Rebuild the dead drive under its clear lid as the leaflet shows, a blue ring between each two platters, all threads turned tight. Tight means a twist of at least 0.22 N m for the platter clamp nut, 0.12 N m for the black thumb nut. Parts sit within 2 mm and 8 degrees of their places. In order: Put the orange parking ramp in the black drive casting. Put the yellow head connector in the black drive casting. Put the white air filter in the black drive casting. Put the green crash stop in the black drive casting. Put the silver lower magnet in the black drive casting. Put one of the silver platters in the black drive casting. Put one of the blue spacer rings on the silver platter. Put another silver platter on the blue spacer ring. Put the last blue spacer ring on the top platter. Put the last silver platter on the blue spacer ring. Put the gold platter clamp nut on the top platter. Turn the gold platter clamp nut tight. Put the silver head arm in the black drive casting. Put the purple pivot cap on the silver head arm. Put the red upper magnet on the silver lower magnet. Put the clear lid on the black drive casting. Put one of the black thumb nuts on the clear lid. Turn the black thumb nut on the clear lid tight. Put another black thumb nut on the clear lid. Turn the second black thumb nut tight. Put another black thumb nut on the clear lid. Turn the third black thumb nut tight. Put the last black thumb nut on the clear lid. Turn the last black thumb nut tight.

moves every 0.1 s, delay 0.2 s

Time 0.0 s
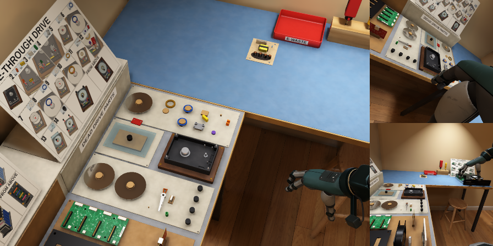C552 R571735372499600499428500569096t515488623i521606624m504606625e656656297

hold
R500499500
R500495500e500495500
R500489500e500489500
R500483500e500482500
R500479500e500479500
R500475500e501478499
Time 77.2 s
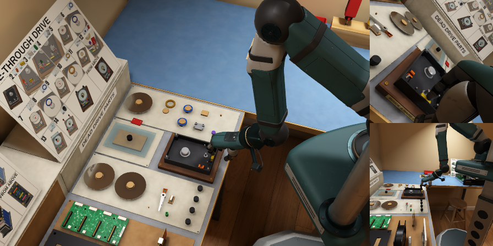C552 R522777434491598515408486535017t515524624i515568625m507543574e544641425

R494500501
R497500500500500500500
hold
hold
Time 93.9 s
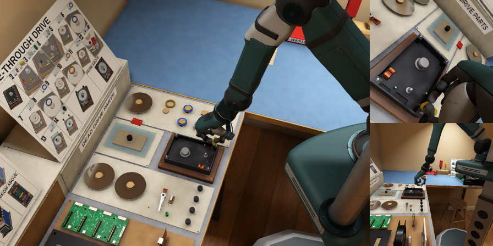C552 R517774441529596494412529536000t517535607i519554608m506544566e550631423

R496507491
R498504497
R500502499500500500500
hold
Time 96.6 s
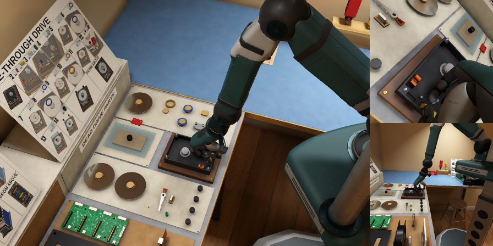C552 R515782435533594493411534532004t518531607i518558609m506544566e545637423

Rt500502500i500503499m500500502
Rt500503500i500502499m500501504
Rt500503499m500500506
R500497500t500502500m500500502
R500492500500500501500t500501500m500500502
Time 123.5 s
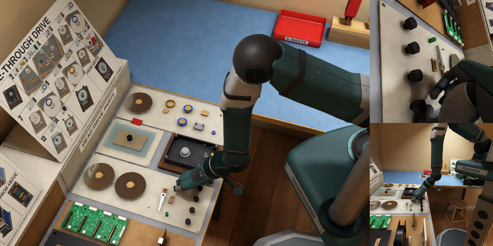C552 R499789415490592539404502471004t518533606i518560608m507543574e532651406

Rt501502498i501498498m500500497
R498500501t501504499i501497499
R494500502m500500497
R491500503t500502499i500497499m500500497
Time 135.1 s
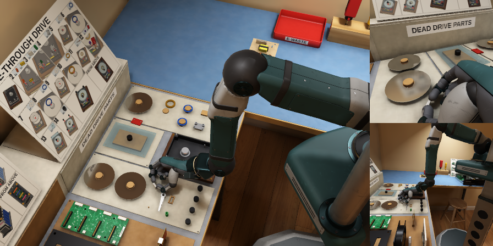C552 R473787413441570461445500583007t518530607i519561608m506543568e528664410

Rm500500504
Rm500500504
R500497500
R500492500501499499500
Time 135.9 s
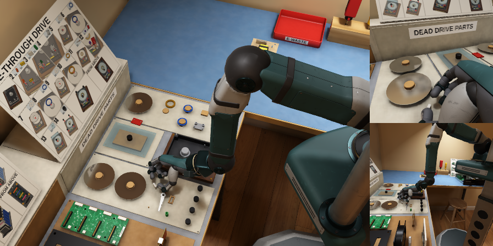C552 R473784413446575462441497581012t517528607i518566608m506543574e529660410

R499499499512488491500
R499498500512488491500
R499498500512488492500
R499499500512488492500
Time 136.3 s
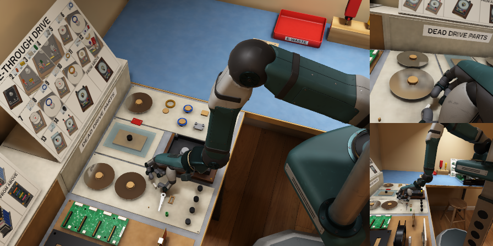C552 R473784414461587469428493569012t517528607i518566608m506543574e531655409

R499499499511487491500
R499499499511487491500
R499499499511486491500
R499499500511486492500
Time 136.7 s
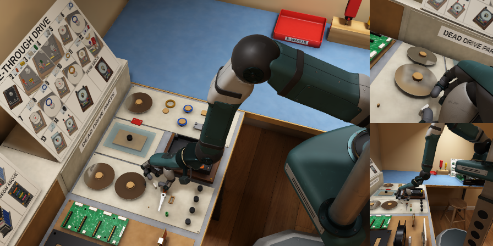C552 R473784414477595479416492554012t517528607i518566608m506543574e532652408

R499499500510486492500
R499500499510486492500
R499500499509486492500
R500500499509487493500
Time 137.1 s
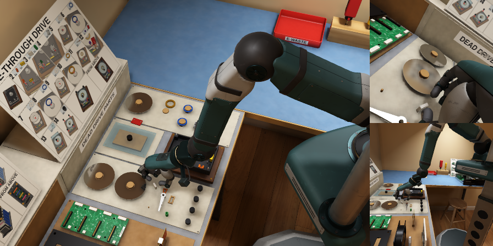C552 R473784414492599490406495535012t517528607i518566608m506543574e532650407

R500499500506490495500
hold
hold
R500500499500500500500
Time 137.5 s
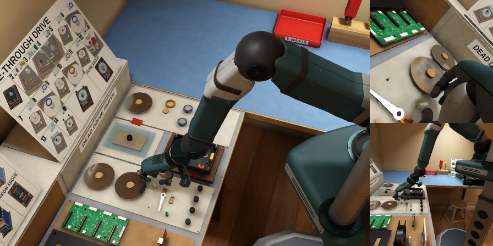C552 R473784414500600499402500521012t517528607i518566608m506543574e533649406

hold
R500500499502497500500t500505500i500495500
R500500499505492500500
R500501498509488500500i500498500
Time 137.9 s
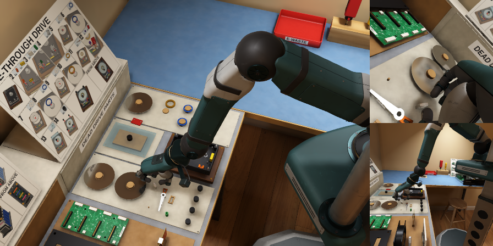C552 R473784414500600500402500520010t517529607i518565608m506543574e533649406

R500501498511485500500t501501499i501498498m500500499
R500500497512484499500t500501499i500499499m500501500
R500500497512484499500t500498499i500497499
R500500497512484500500t500501499i500496499m500500498
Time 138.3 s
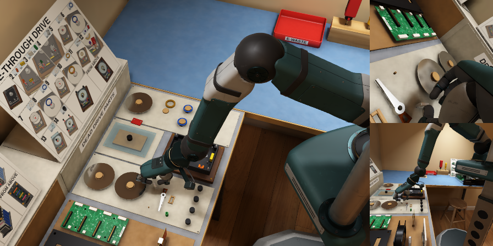C552 R473784414499599514400499500005t518533606i518561607m506543573e532649405

R500501497512484500500t500499500i500499500m500500501
R500501497512484500500t500503500i500499500m500500499
R500501497511486500500t500501501i500502501m500500502
R500503498508490500500
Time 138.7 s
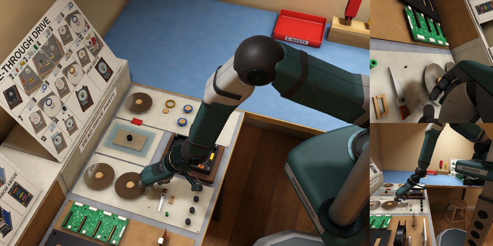C552 R473784413494595530403501477004t518533606i518559607m506543573e532649403

R501506499
R501506500
R500504500500500500500
hold
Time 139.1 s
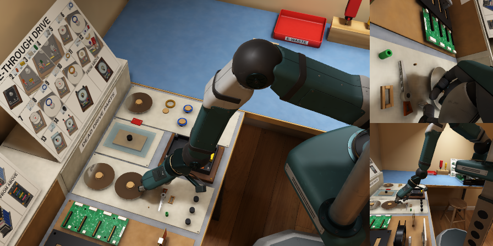C552 R473786413491593536405503468003t518534606i518561608m506543574e531651403

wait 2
Rt500504500i500495500
R500499500
Rt500504500i500495500
Ri501495500
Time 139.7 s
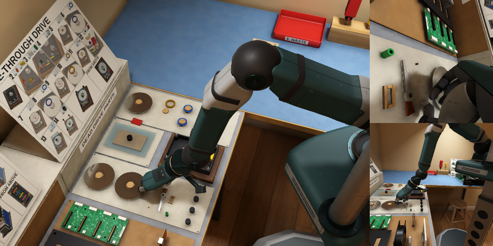C552 R473787413491593536405503468000t518535606i518559608m506543574e531651403

Ri501495500
Rt500497500i500499500
Rt500500499i500498498m500500498
Rt500502499i500497498m500500497
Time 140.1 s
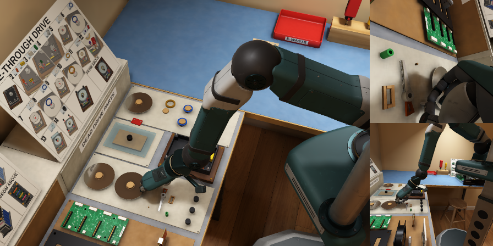C552 R473786413491593536405503468000t518538607i519553609m506543574e531651403

Rm500500497
Rm500500497
R501499500m500500497
R501497500
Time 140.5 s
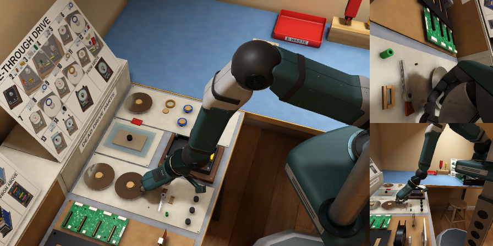C552 R473786413491593536405503468000t517537606i519552608m506543571e531651403

R500495500
R500494500
R500495500
hold
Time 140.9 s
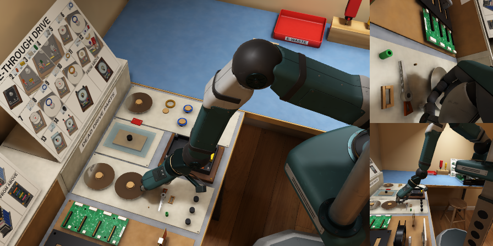C552 R473785413491593536405503468000t517537607i519552607m507543569e532650403

hold
hold
R501494501
R502488501499501500500
R505487502499502500500
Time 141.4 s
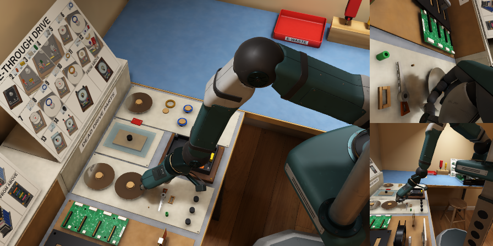C552 R473784413491593536405503468000t517537607i519552607m507543569e532649403

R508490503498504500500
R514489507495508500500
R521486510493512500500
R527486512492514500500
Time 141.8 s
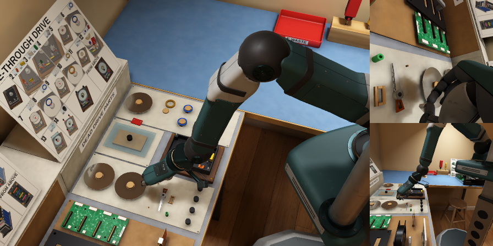C552 R475779414493594534404502472000t517537607i519552607m507543569e535644403

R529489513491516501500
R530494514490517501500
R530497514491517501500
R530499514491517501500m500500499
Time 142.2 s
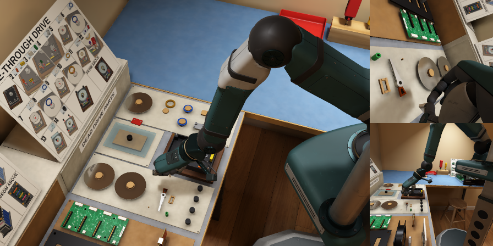C552 R486774418497597523400499493000t517538606i519552607m507543569e540637407

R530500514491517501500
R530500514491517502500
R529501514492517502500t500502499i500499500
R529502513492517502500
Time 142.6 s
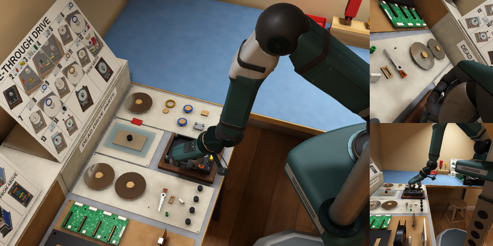C552 R499774423499599510402498517000t517538606i519551607m507543568e543635412

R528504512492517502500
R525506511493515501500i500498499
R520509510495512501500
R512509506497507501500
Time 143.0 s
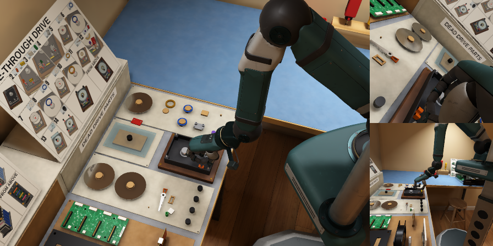C552 R510775427497600499409498541000t517539606i519551607m507543568e544635418

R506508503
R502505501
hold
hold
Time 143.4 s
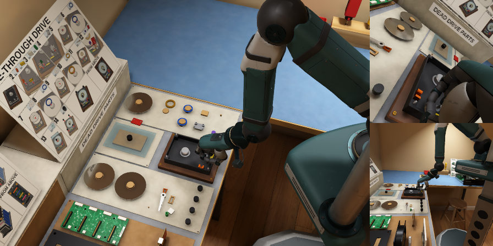C552 R514778429496600495413499549000t517539606i519551607m507543568e543638421

hold
R497497497499501501500t500501500i500500499m500500501
R494494492497502503500t500497500i499506500m500500502
R491494487496503505500t500492502i498512501
R489496484495504506500t500491501i498513501m500500502
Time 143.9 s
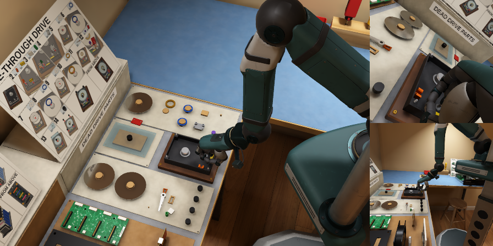C552 R513778428495600494413498549000t517539606i519551607m507543568e543638419

R487499483494504507500m500500502
R486501482494504507500m500500502
R487503481493504507500i500501500m500500504
R487504481493504507500
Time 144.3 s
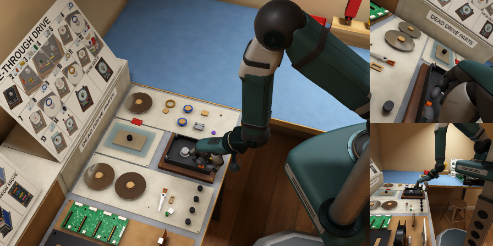C552 R508776421486598488416495554009t517530607i518565608m507543571e541639415

R486505481493504507500
R486505482493504506500
R486505481492504506500
R487505481492504507500
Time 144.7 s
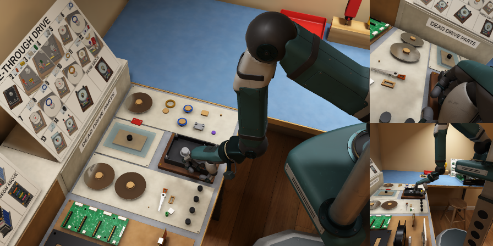C552 R502778414476595479420493559010t517530607i518565608m507543574e536644411

R486505481492503507500
R486506481492503506500
R486506481491503506500
R486507480490504506500
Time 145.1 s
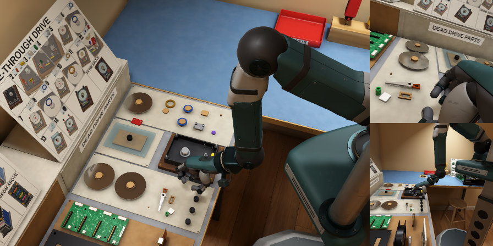C552 R496780406466589470424493564010t517530607i518565608m507543574e532649406

R486508480490504506500
R486509481491503506500
R488510484492503505500
R491510488493502504500
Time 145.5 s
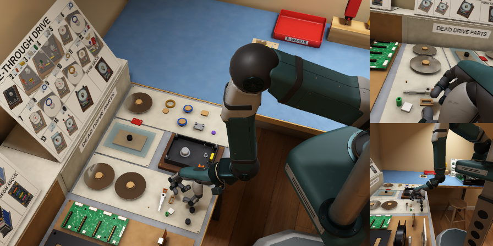C552 R490783398458582461428496569010t517530607i518565608m507543574e529656401

R495506493
hold
hold
R501500500
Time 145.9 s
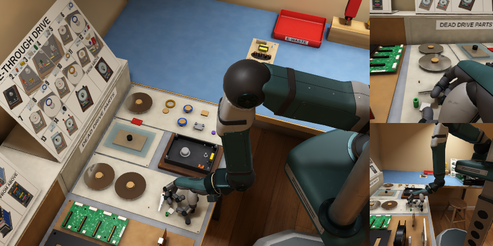C552 R486786393453576456429497571010t517530607i518565608m507543574e527661398

R500501500
R499505501
R499508502
R499509502
R499508501
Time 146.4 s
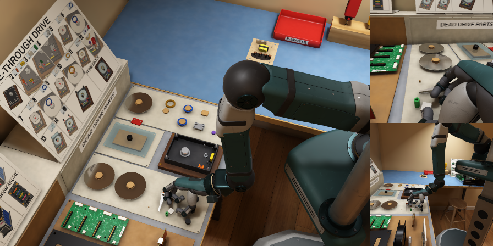C552 R486787393453576456429498571010t517530607i518565608m507543574e527662399

hold
hold
Rt500499500
R500501500m499500500
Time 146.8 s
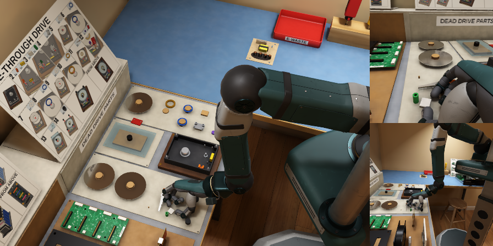C552 R486790393453576456430497571010t518530607i518565608m507543574e526664399

Rt500505499i500495500
Rt500505500
Ri500495500
R501501500t500502500i501495500
R501501500499500500500i501495500
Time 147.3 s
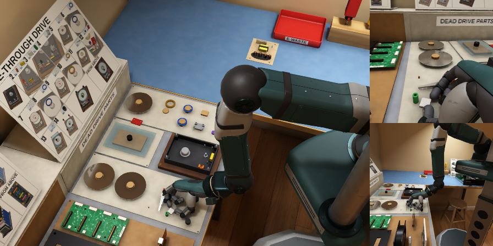C552 R486790394453576456430497571004t518534606i518561608m506543574e526664399

Rt500498499i500499499
Rt500501498i500498498m501500498
R500501500500500500500m501500497
R500500500t500503499i500496499m500500497
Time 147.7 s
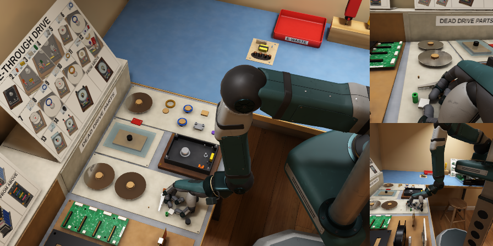C552 R486790394453576456430497571004t518533606i518559608m506543574e526665399

R500498500m500500497
R500495500m500500497
R500493500m500500497
R501492500t500501499i501497498m500500497
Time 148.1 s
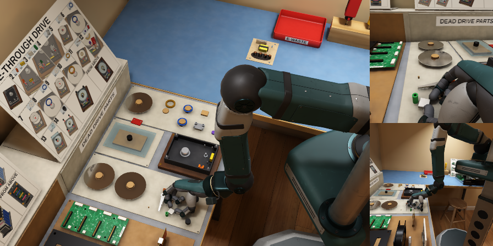C552 R486789394453576456430497571003t518533606i518559608m506543570e526664399

R501493499m500501498
R500493499
hold
hold
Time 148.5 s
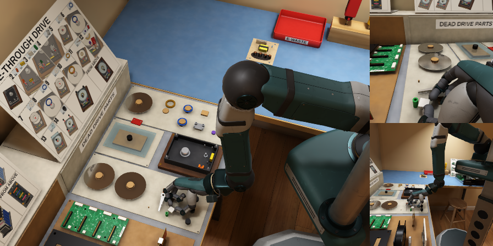C552 R486786393453576456430497571004t518533606i519559608m506544567e527661399

hold
R500498501501499500500
R499495502503498500500
R498493504507495500500
R497493505511493500500
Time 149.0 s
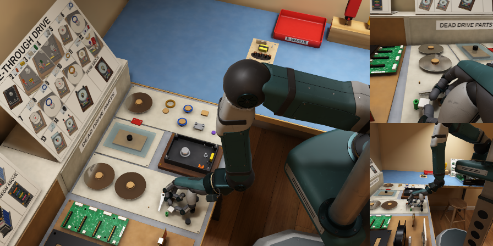C552 R486785394453577456429497571004t518533606i519559608m506544567e527660399

R497494506514491500500
R497496506515491500500
R496497506515491501500
R496497506514491500500
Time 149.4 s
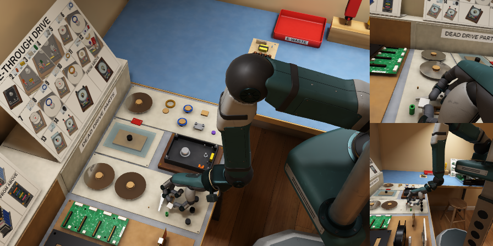C552 R485783396457583465422486561004t518533606i519559608m506544567e529657400

R496497506515491500500
R497498506515491500500
R497499506515491500500
R496499506515491500500
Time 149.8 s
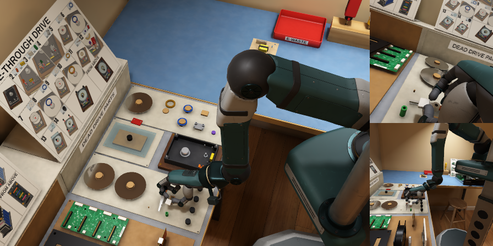C552 R484782399461589478415474547004t518533606i519559608m506544567e529655401

R496499506515491500500
R497499506515491500500
R497499506515491499500
R497500506515491499500
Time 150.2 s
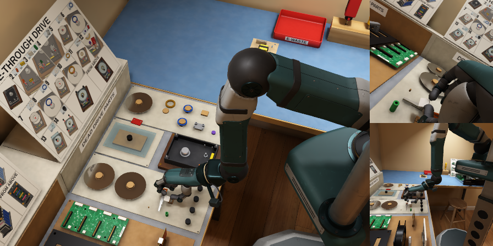C552 R482782402463593492410466529004t518533606i519559608m506544567e529655402

R497500505515491500500
R497500505515491500500
R497500506515491499500
R497500506515491499500
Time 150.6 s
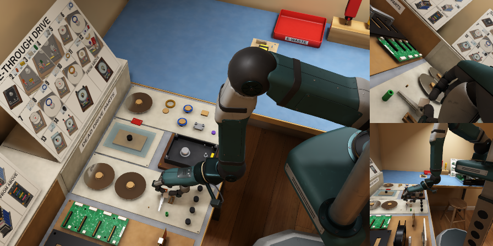C552 R481782405463593508408463509004t518533606i519559608m506544567e529655402

R497500506516491500500
R497500506516491500500
R498500506515491499500
R498500506515492499500
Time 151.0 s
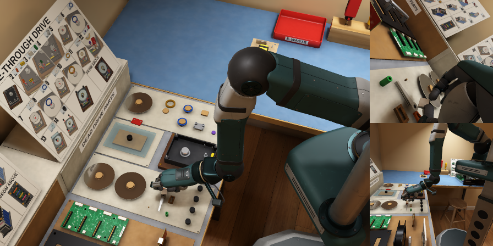C552 R479782408462590524407464489004t518533606i519559608m506544567e529656402

R497500506516492499500
R497501506516492499500
R497501506516492500500
R498501507516492500500
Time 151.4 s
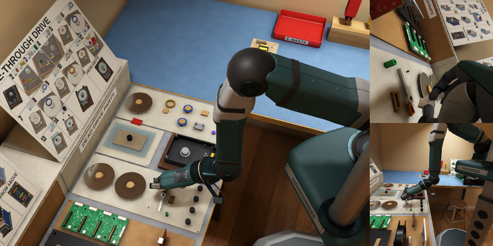C552 R478782411460583538409470470004t518533606i519559608m506544567e529657403

R498502507516492499500
R498503506516492499500
R497504506515492499500
R498505506514493499500
